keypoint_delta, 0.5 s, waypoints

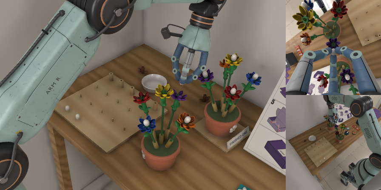R 123 621 822, -23 93 -30, 22 35 91, 9, tips 0 -12 146, 12 6 147, -11 6 146. Base. Camera 1658, 1 64 77, 100 -2 0

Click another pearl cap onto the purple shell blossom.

R493522493503504507499498491t500505498i494496497m507496496 B500500500
